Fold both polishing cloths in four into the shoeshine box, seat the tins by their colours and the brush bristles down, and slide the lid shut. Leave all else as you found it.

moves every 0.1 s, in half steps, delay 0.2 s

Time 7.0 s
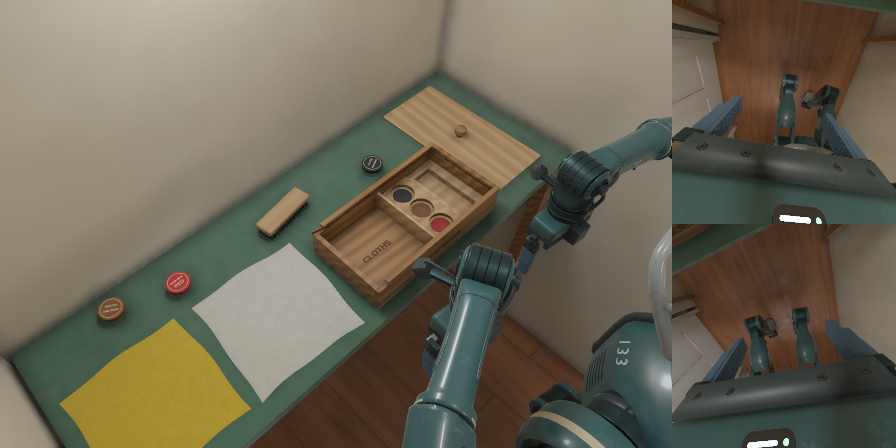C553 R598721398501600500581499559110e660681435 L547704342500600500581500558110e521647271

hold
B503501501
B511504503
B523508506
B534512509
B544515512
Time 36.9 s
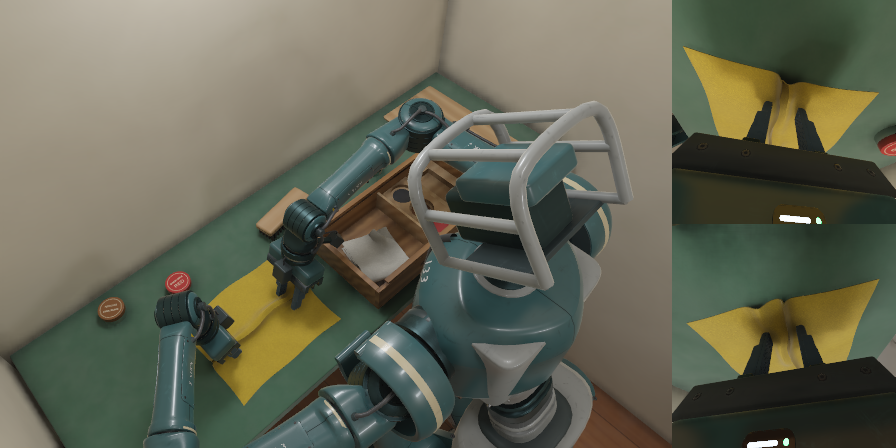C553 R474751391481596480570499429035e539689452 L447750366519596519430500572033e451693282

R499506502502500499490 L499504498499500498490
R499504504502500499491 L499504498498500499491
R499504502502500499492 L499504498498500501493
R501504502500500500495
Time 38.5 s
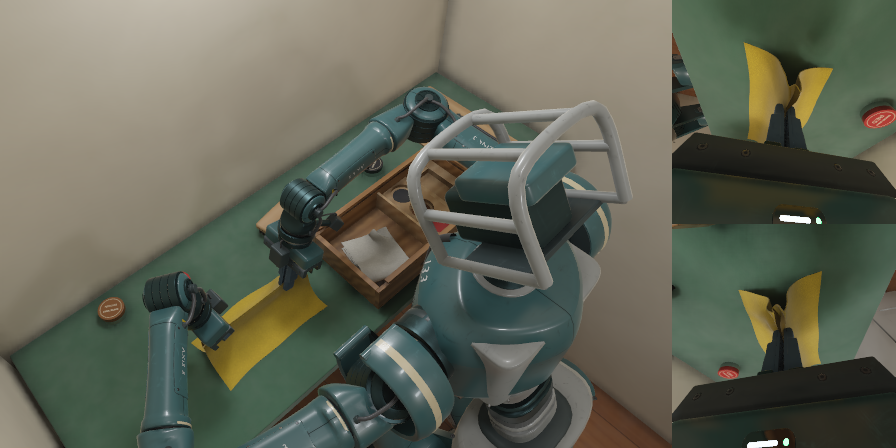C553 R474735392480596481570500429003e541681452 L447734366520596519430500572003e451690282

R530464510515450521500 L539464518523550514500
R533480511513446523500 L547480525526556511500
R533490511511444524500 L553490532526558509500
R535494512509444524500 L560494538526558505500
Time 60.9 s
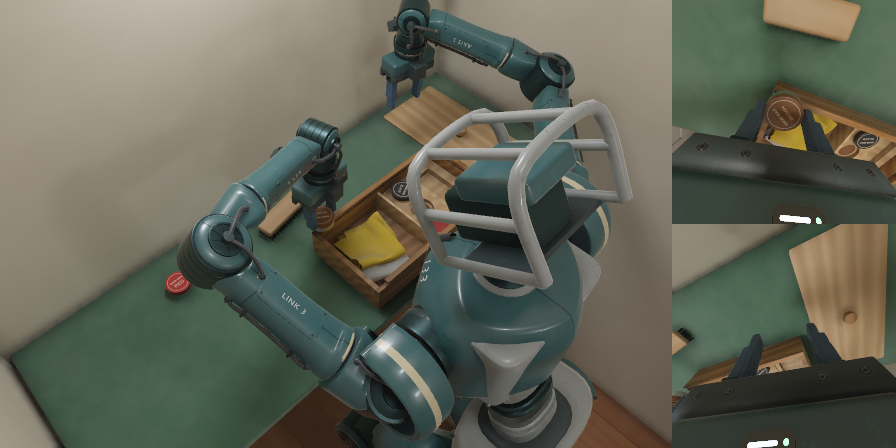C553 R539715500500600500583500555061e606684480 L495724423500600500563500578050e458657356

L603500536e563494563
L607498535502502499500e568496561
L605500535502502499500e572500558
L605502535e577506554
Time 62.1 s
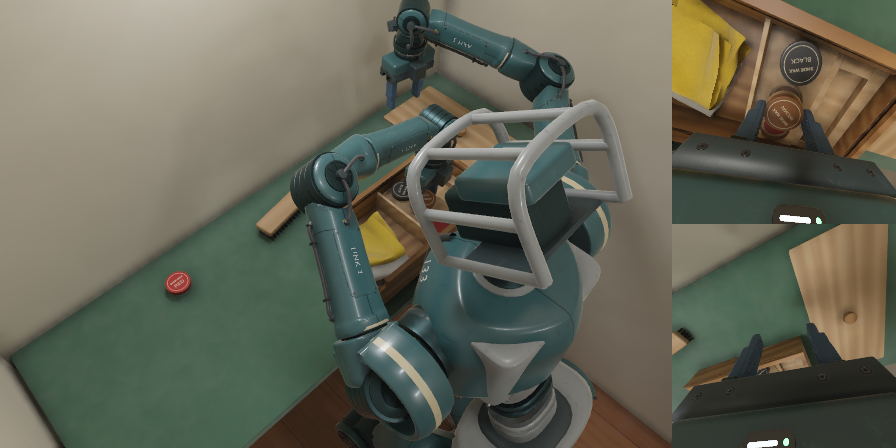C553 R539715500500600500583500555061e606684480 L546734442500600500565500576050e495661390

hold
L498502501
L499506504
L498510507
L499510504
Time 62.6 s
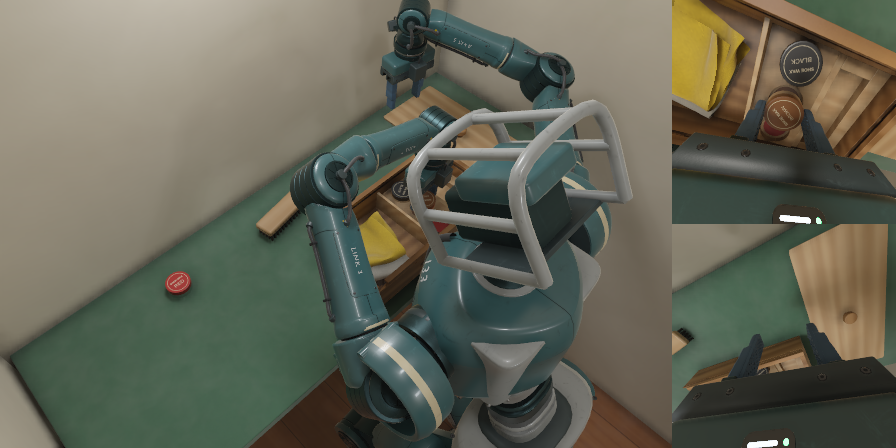C553 R539715500500600500583500555061e606684480 L546735442500600500565500576050e495662390

L501510502
L500512500
L500512500
L500512500
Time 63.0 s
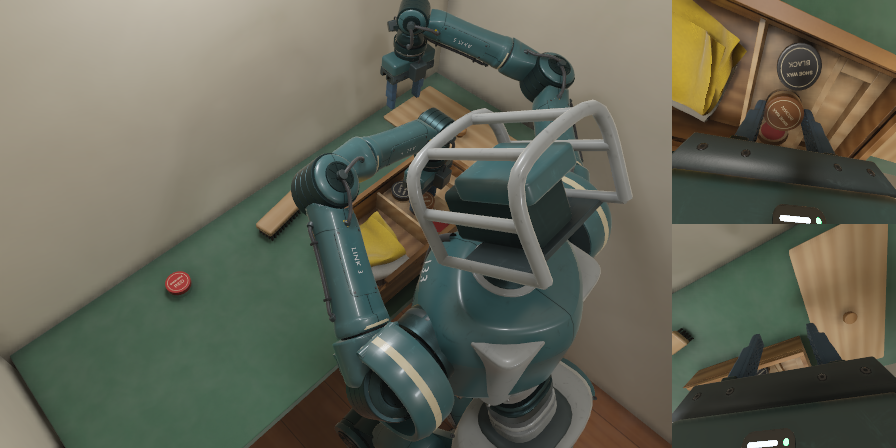C553 R539715500500600500583500555061e606684480 L546737443500600500565500576050e495663391

L500512500
L500512500
L500512500
L500500500
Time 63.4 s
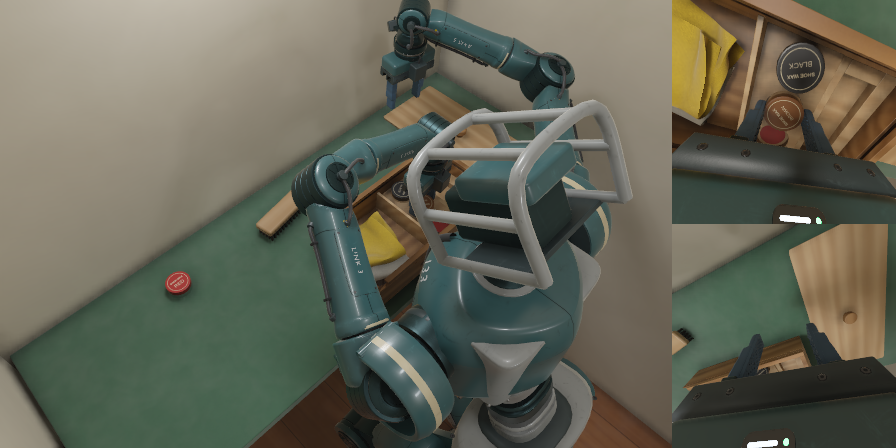C553 R539715500500600500584500555061e606684480 L546740443500600500565500576050e495664391

hold
hold
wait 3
L500500500500500500511
hold
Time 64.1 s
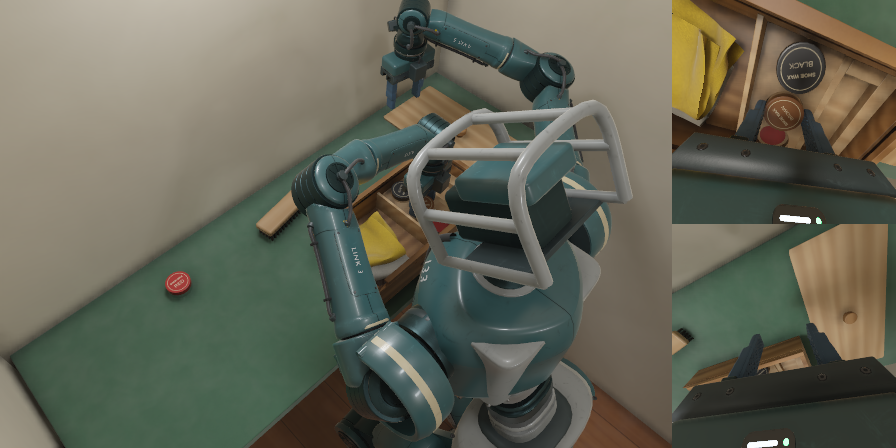C553 R539715500500600500584500555061e606684480 L546740443500600500565500576050e495665391

hold
hold
hold
L500478500
L498450499500500500511
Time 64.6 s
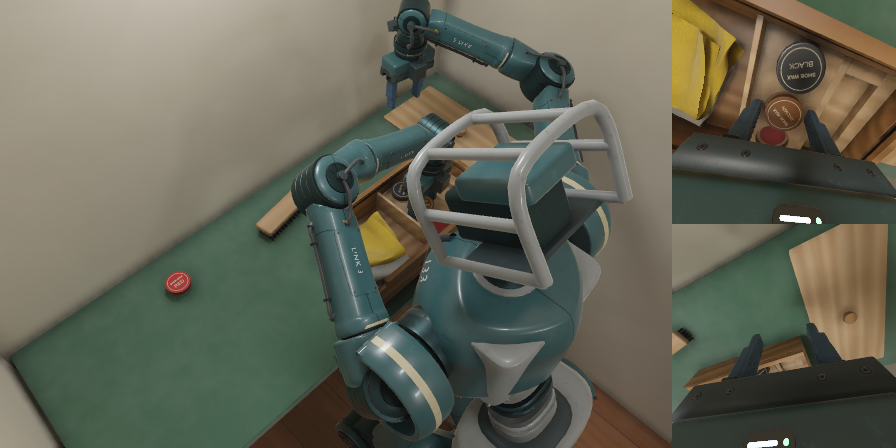C553 R539715500500600500583500555061e606684480 L546740443500600500565500576061e495665391

L472438492
L438446481
L410466473
L400486467
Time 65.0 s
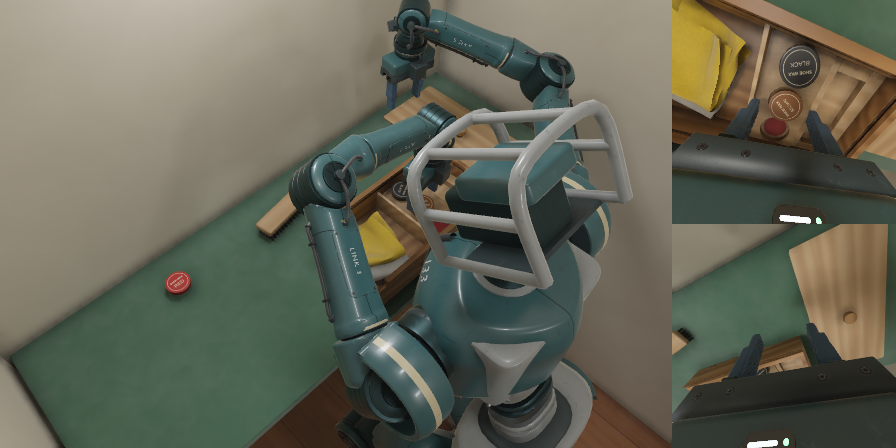C553 R539715500500600500583500555061e606684480 L544732442500600500565500576071e493661389

L395496465e423490446
L393500465e428492442
L396500467
L396500467
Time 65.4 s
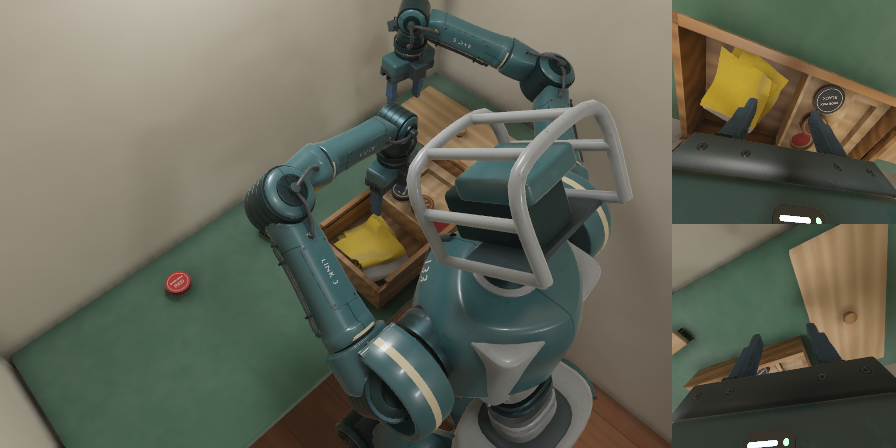C553 R539715500500600500583500555061e606684480 L524728435500600501566499576072e477658378

L393500465
L396500467
L395500465e452508437
L396500467498502501500e458508437
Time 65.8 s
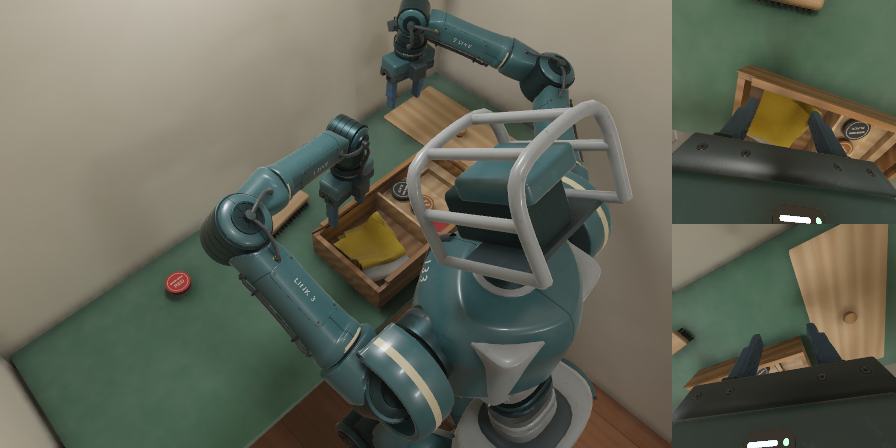C553 R539715500500600500583500555061e606684480 L502727428500600501566499575072e463659365

L396500467e463512438
L393502465
L395502465
L396504467
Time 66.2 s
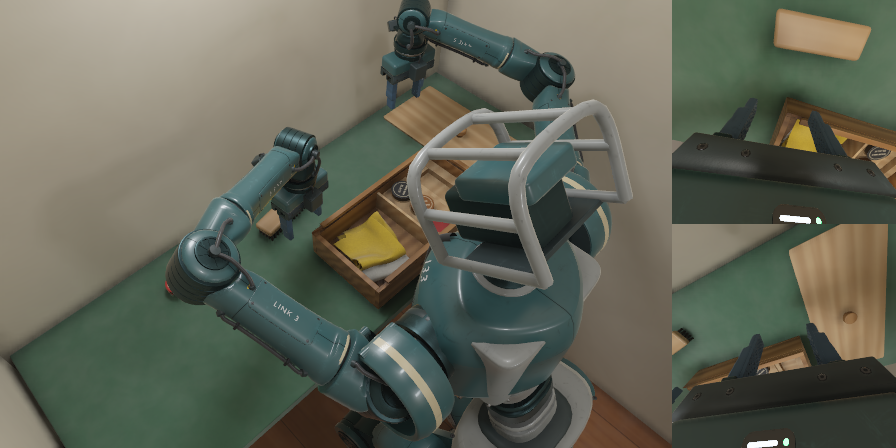C553 R539715500500600500583500555061e606684480 L480728420501600500566499575072e453661351

L398510468
L397516469e481520458
L398526466e485518463
L402532467e484526469
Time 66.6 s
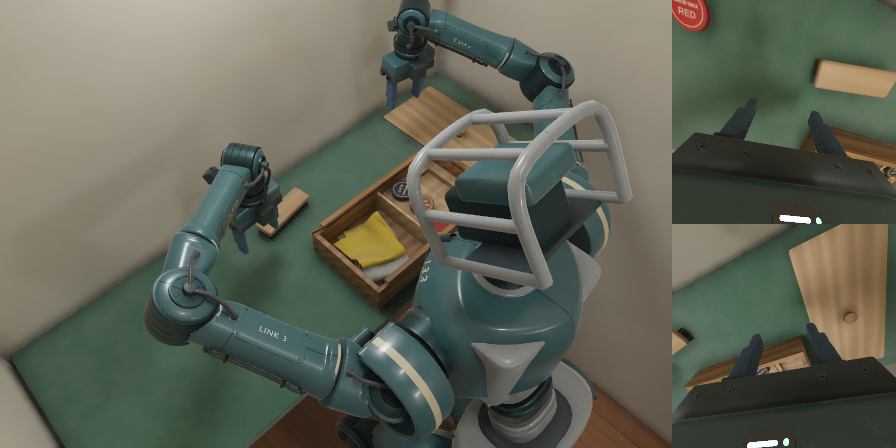C553 R539715500500600500583500555061e606684480 L458729413501600501566499575072e447666339

L403538469e484532474
L403540469e487528479
L409540469e488528489
L417538473
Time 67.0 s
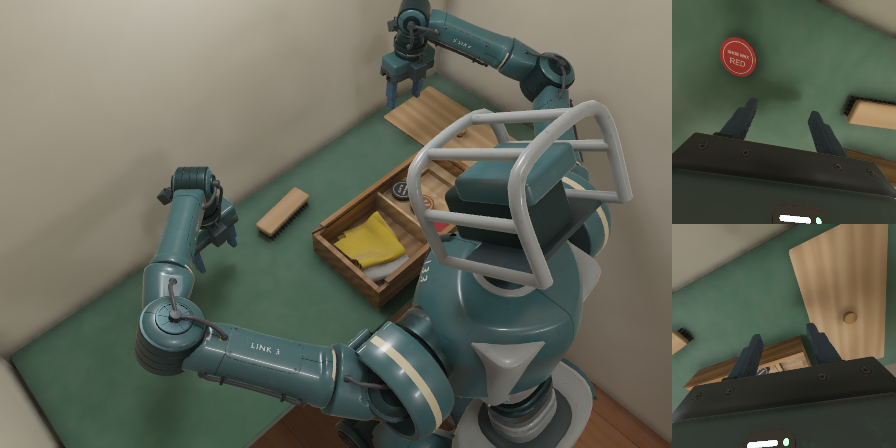C553 R539715500500600500583500555061e606684480 L436735406500600501566499575072e443672332

L440526481
L470512490
L491502498
hold
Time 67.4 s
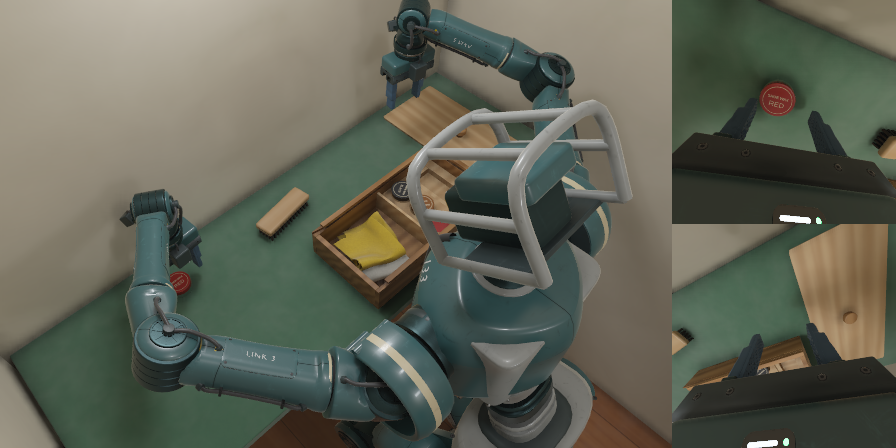C553 R539715500500600500583500555061e606684480 L419743400501600501566499575072e442677329

L500502500498500501500
hold
L500500500
hold
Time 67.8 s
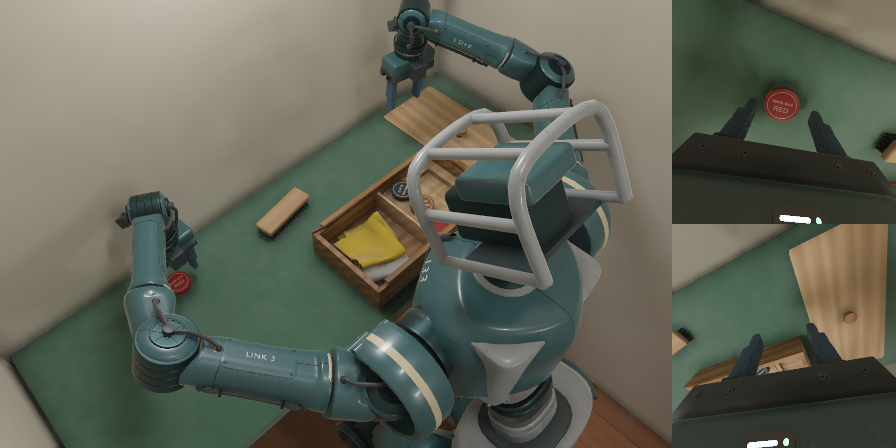C553 R539715500500600500584500555061e606684480 L418743400500600500566500575072e441678329

L500500500500500500494
L500502500
L500508500
L499512498
L498512499
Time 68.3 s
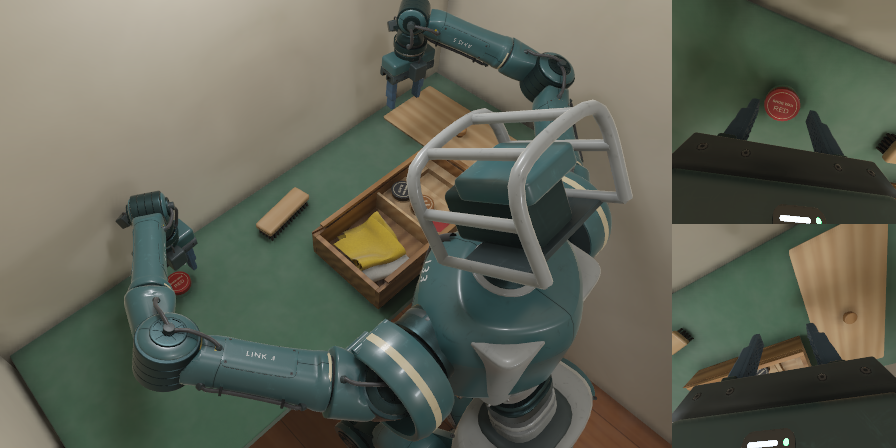C553 R539715500500600500583500555061e606684480 L418743400500600500566500575066e441678330

L498512499
L498512501
L499512498
L499510498
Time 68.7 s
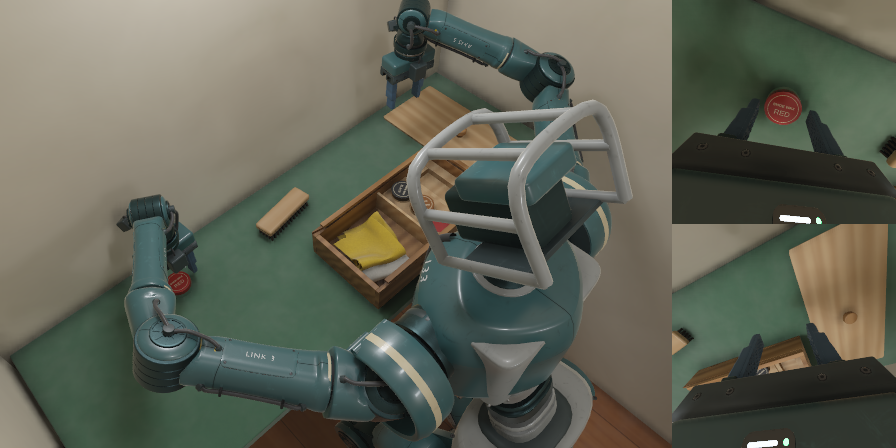C553 R539715500500600500583500555061e606684480 L418746400500600500566500575066e441679330

L499510498
hold
hold
L500500500500500500460
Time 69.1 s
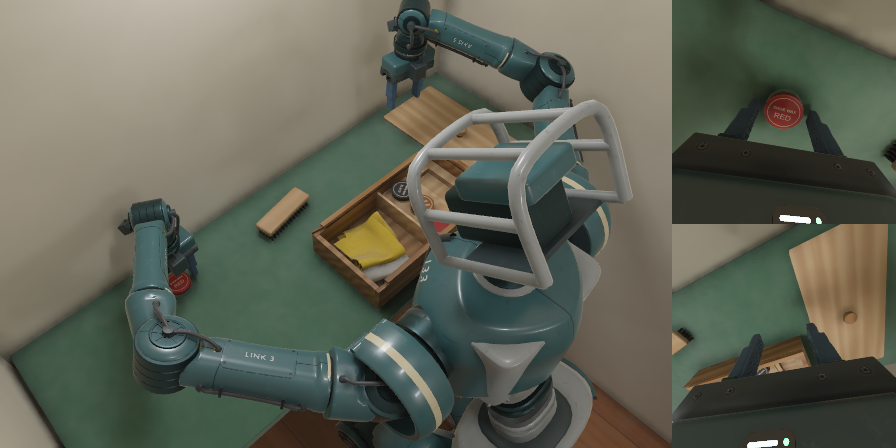C553 R539715500500600500583500555061e606684480 L418748399500600500566500575066e441680329

L500500500500500500460
L500500500500500500460
L500500500500500500460
L500500500500500500490
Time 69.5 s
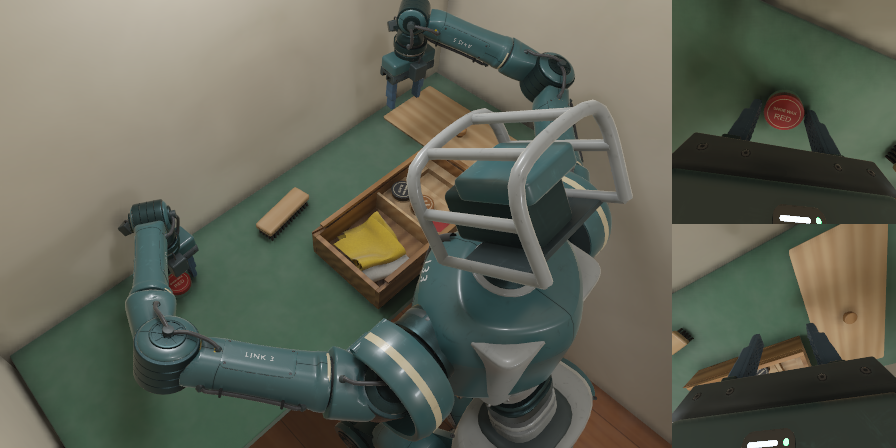C553 R539715500500600500583500555061e606684480 L418748399500600500566500575057e441680330

L500500500500500500490
L500500500500500500490
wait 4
L527482506
L557462514
L579446518
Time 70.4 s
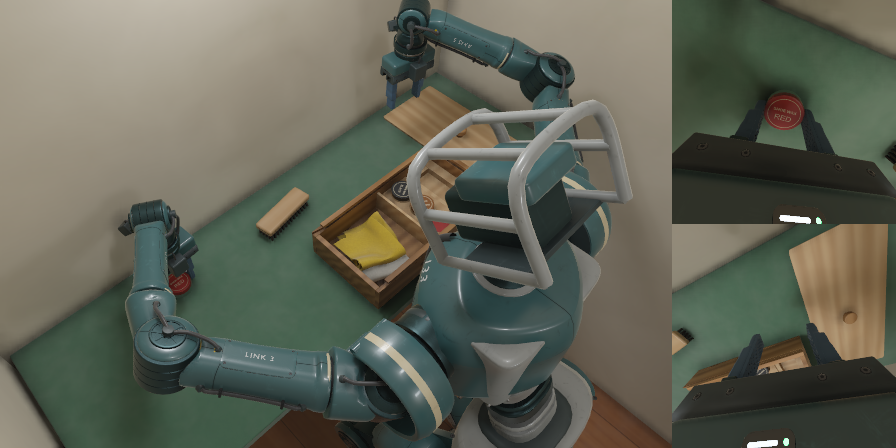C553 R539715500500600500583500555061e606684480 L418748399500600500566500575050e441680330

L585442520e513458502
L588440522e515458508
L590442521500498500500e514464512
L594446522e515466516
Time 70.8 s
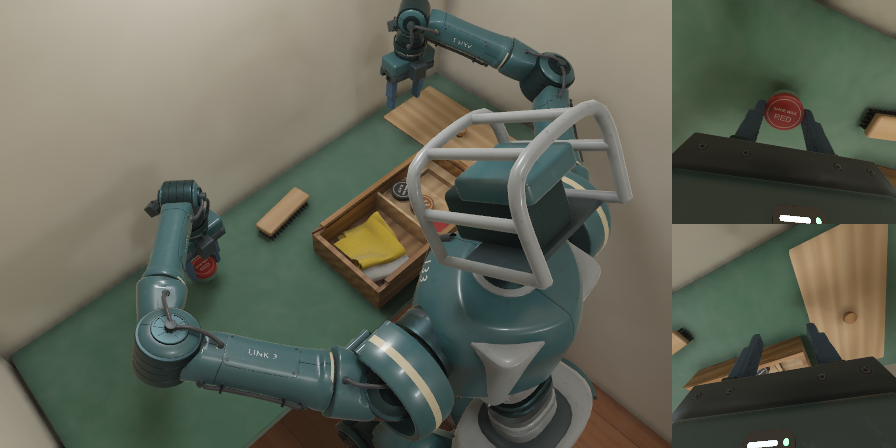C553 R539715500500600500583500555061e606684480 L434737403499600500566500575050e443674329

L596452521e518466524
L599464522e517470530
L601478524e519472536
L606488525501500498500e523472541
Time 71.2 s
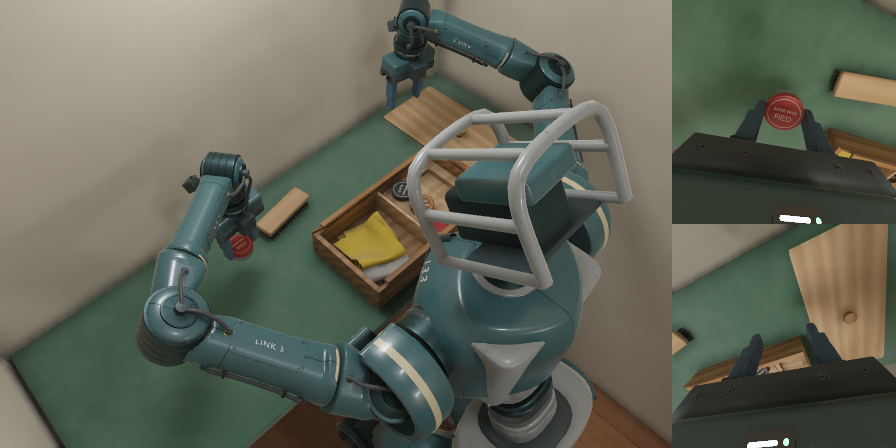C553 R539715500500600500583500555061e606684480 L454726408499600500566501575050e446666333

L606494526
L606498526
L607500524
L607500524e539478559
